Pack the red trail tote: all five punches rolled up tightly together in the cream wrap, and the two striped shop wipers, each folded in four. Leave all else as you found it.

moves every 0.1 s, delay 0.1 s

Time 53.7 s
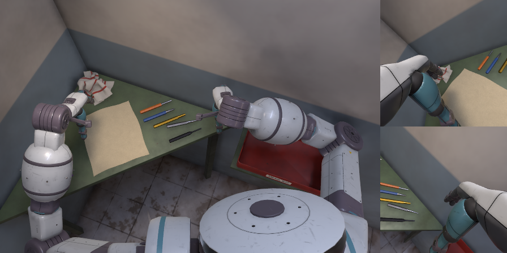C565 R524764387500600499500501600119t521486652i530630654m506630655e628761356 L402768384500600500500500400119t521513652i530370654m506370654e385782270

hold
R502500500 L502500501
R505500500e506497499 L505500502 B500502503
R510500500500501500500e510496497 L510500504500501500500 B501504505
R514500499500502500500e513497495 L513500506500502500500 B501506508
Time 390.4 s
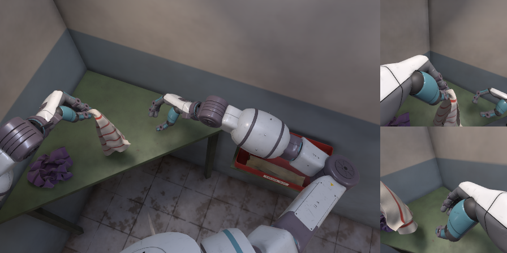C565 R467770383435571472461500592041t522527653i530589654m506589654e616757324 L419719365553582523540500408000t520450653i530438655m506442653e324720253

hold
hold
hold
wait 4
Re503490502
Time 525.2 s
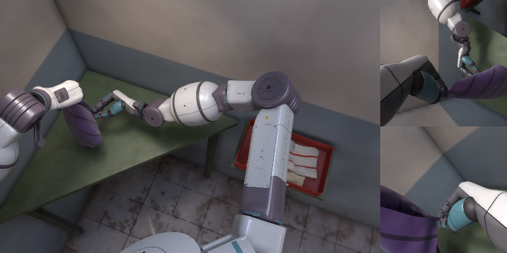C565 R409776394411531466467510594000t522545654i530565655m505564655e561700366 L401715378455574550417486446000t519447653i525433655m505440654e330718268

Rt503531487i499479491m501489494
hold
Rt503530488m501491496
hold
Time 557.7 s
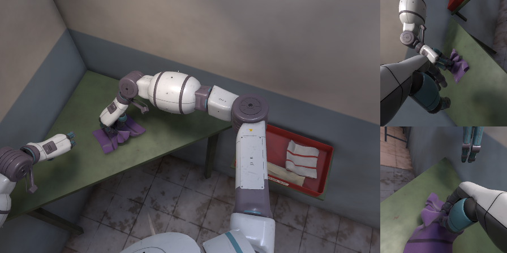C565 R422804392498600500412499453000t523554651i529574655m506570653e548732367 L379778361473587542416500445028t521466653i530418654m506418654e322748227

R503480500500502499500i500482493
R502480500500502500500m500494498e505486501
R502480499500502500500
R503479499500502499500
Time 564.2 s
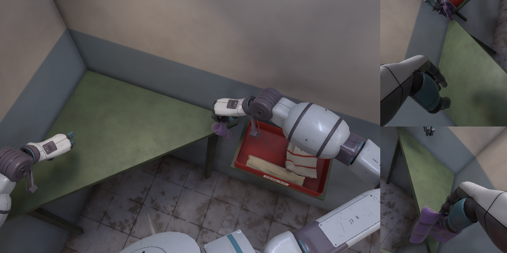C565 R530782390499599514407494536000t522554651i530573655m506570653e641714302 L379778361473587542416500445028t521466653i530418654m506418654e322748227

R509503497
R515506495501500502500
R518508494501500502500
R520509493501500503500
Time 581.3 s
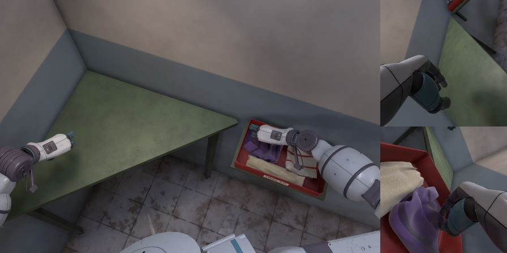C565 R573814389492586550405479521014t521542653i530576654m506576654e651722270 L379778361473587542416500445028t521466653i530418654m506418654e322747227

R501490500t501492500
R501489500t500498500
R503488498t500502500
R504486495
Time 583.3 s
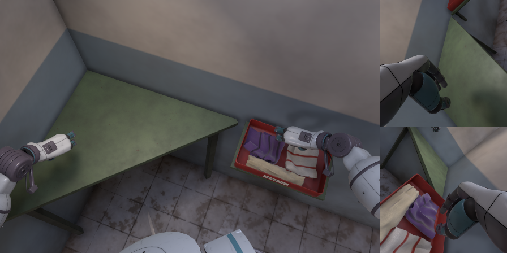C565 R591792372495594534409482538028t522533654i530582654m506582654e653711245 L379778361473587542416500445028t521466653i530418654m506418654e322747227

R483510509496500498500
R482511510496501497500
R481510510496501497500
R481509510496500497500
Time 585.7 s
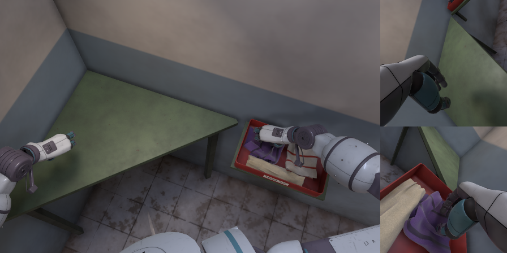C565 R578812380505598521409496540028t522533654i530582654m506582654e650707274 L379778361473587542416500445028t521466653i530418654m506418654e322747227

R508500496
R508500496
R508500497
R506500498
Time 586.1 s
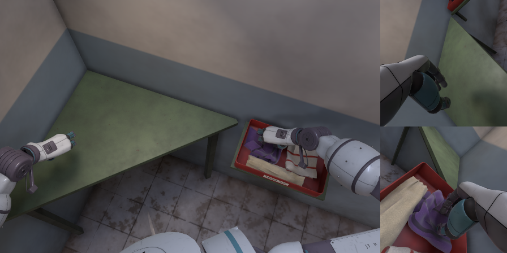C565 R581812378505598521409496540028t522533654i530582654m506582654e651707271 L379778361473587542416500445028t521466653i530418654m506418654e322747227

R505500498
hold
hold
hold
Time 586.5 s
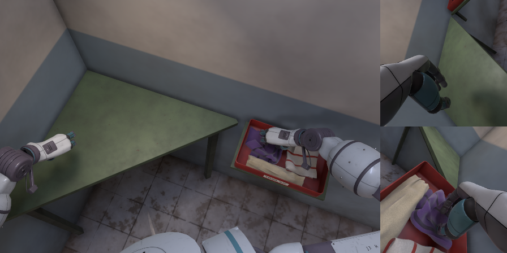C565 R583812377505598521409496540028t522533654i530582654m506582654e651706269 L379778361473587542416500445028t521466653i530418654m506418654e322747227

hold
R499498501501500501500i500501500m500501500
R498496501502500503500t500499500i500502500m500502500
R498494501502500504500t500495500i500505500m500505500
R498495500501499503500t500498500i500501500m500501500
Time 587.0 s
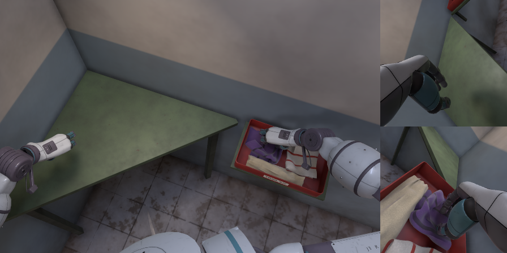C565 R582811378502597522409493540030t522533654i530584654m506584654e651707268 L379778361473587542416500445028t521466653i530418654m506418654e322747227

R498497501t500496499i500503500m500503500
R497499501t500499500i500501500m500501500
R497500502500500499500t500496500i500505500m500505500
R497500501t500498500i500502500m500502500
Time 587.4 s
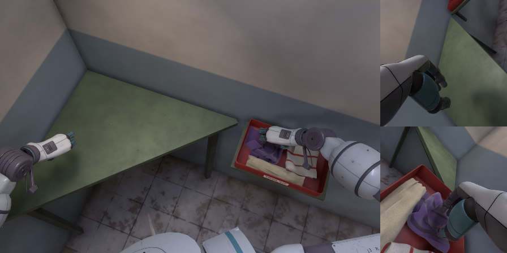C565 R581810378500597523409491539037t522529653i530586654m506587654e651708268 L379778361473587542416500445028t521466653i530418654m506418654e322747227

R497500501t500496500i500504500m500504500
R497500501499500499500t500498500i500501500m500501500
R497500501t500496500i500504500m500504500
R497501501499499499500t500493500i500507500m500507500
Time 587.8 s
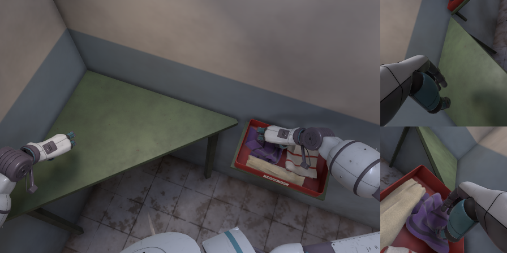C565 R580810378501597522408492540045t521526653i530590654m506591654e651707269 L379778361473587542416500445028t521466653i530418654m506418654e322747227

R498504501499499498500t500490500i500510500m500509500
R499507501499500497500m500507500
R499509501499500496500
R499508501499500497500t500501500i500498500m500499500
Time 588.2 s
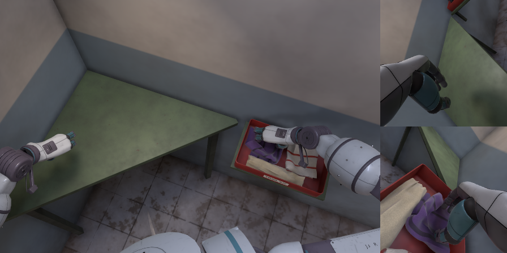C565 R579811379504598521408495539063t521517653i530600654m506600654e651707272 L379778361473587542416500445028t521466653i530418654m506418654e322747227

R500505500499500498500
Rt500505500i500499500m500499500
R501500499t500508500i500497500m500499500
Rt500508500m500499500
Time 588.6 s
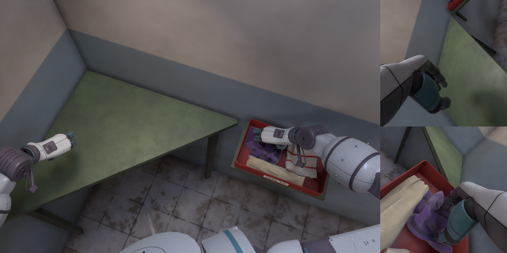C565 R580814379507598520408499539061t521518653i530599654m506599654e650706274 L379778361473587542416500445028t521466653i530418654m506418654e322747227

Rt501512498i500492499m500496499
R501500500t501515497i500490499m500493499
Rt501517497i500488499m500492499
Rt500510498m500494499
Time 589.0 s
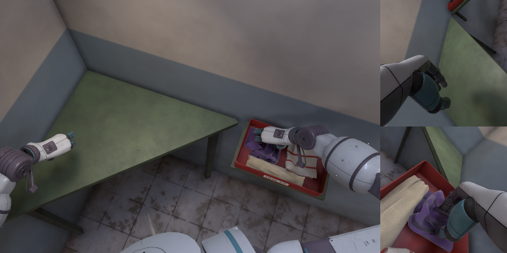C565 R580814379507598520408499539041t522532652i530591654m506595654e650706274 L379778361473587542416500445028t521466653i530418654m506418654e322747227

R501500499t500506499i500494499m500494500
Rt500500501i500498500
R502500500
R501500500t500497502m500498501
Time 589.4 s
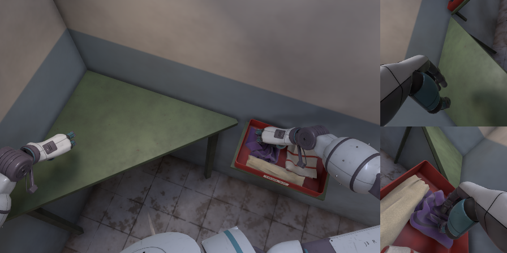C565 R580814378507598520408499539022t522541651i530582653m506586653e650706273 L379778361473587542416500445028t521466653i530418654m506418654e322747227

R501500500t500501500i500498500m500497500
R501500499t500501500
Rt500506498i500495499m500496499
R501500499t500508498i500494499m500496499
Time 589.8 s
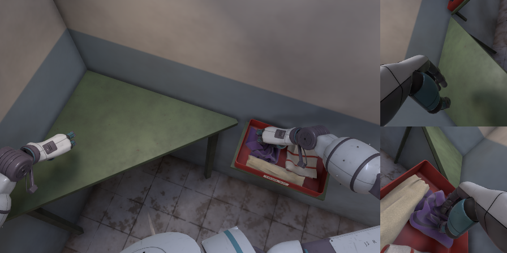C565 R581814378507598520408499539021t522541651i530581653m506584654e650706273 L379778361473587542416500445028t521466653i530418654m506418654e322747227

R501500500t501510497i500493498m500496499
R501500500t502515495i500490497m500494498
R501500500t501512496i500492498m500495499
Rt501507499
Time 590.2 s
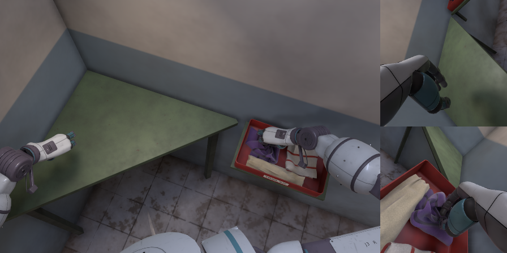C565 R581813378507598520408499539003t523552648i530573651m506578652e650706273 L379778361473587542416500445028t521466653i530418654m506418654e322747227

Rt501506499i500495499m500497500
Ri500494499m500496500
R501500499t501509497i500492498m501495500
Ri499491497
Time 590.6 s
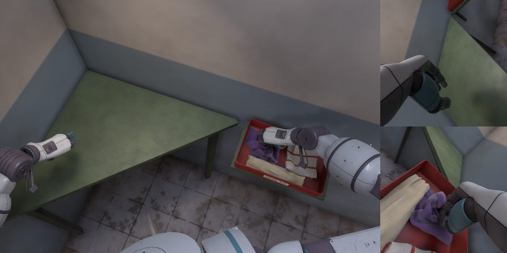C565 R581813378507598520408499539000t523557648i530571652m506574652e650706273 L379778361473587542416500445028t521466653i530418654m506418654e322747227

Rt502510496i499490497m500496499
R501501500t502510496i499489496
R502501500t502511496m500497499
Ri500488496m500497499
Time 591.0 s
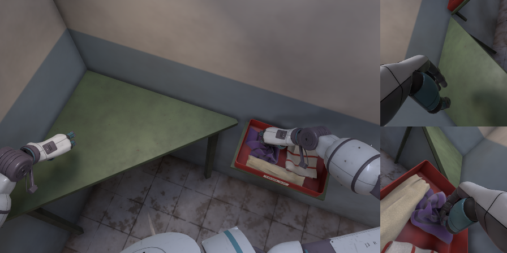C565 R582813378507598520408499539000t522558648i529570652m506570652e651706272 L379778361473587542416500445028t521466653i530418654m506418654e322747227

R501500500t503512496
hold
Rt503512495i500487495m500498500
Rt503513495m500497500
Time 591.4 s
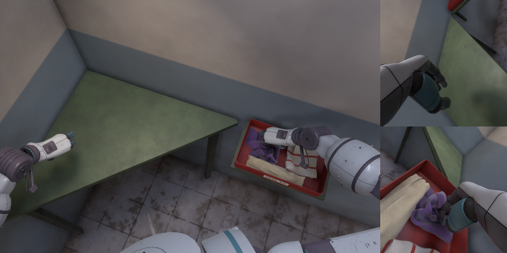C565 R582813378507598520408499539000t522558649i530570653m506567652e651706272 L379778361473587542416500445028t521466653i530418654m506418654e322747227

Ri499486495
hold
Rt503514494i499485495m501497499
Rt503514494
hold
Rt503515494i499485494m500497499
R500497500
R500492499
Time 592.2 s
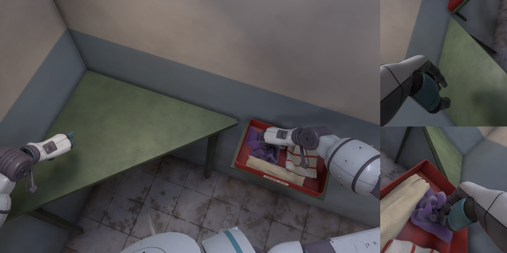C565 R582813378507598520408499539000t521558650i530569654m506565652e651706272 L379778361473587542416500445028t521466653i530418654m506418654e322747227

R499484499i499484494
R499476499t503516493
R499471499
R498470499m500497499e501498489
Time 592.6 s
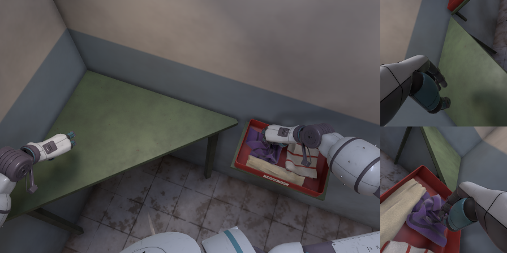C565 R582805377507598520408499539000t522558650i530569654m506565652e651705269 L379778361473587542416500445028t521466653i530418654m506418654e322747227

R498471500e502499487
R499472500e501499490
R498471500500501500500i499483493m500497498e501498490
R497471501500502501500
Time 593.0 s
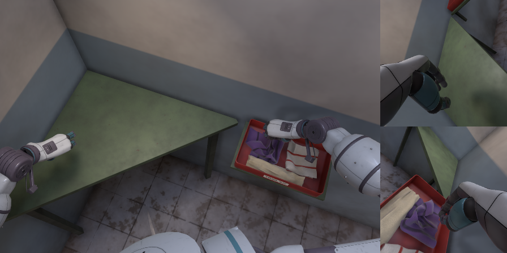C565 R581793377507598520408499539000t522558650i530569654m506565652e652704264 L379778361473587542416500445028t521466653i530418654m506418654e322747227

R495472501t502513494i499486494m500498499
R494472502501501502500t501505498i500491497m500501501
R495472502501502502500t500498500i500496499m500503502
R496472502501502502500t500492502i500501500m500504502
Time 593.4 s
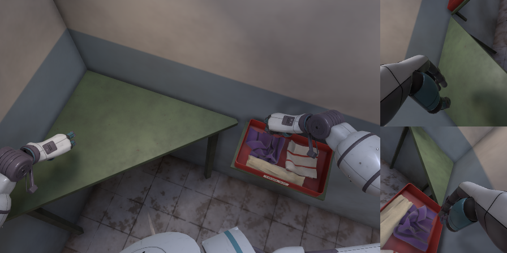C565 R579781377506598521409497541000t521557650i531569654m506565653e652703261 L379778361473587542416500445028t521466653i530418654m506418654e322748227

R496472501501502502500t499493501
R495472501t500496501
R496475501500501501500t501509497i500493498m500498499
R497481501500501501500t500497502i500499501m500497501e501503497
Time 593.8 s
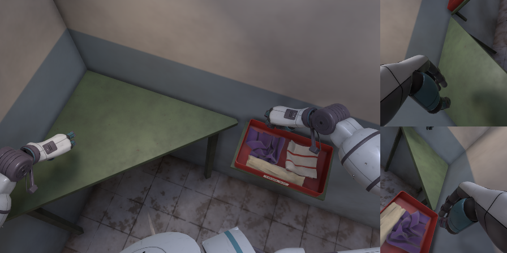C565 R577769378504598522410494543000t521551651i530570654m506569654e652701259 L379778361473587542416500445028t521466653i530418654m506418654e322748227

R498489501t500497502i500499501m500496501
R499495501t500498502i500497501
Rt501504498i499495498m500498498
Rt502516494i499488495m500494497
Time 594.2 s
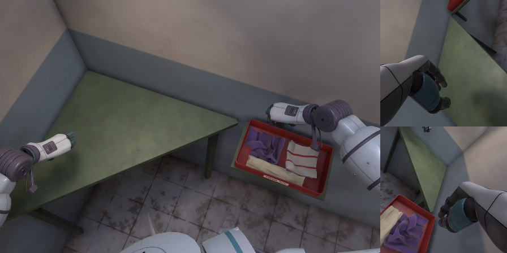C565 R577765378504598522410494544000t521550653i531567655m506565655e652702258 L379778361473587542416500445028t521466653i530418654m506418654e322747227

Rt503522491i499485493m501492496
Rt502513496i500491497m501496499
R500502500t502507497i499495498m500499500
R501506499t500493500i500507501m499508501
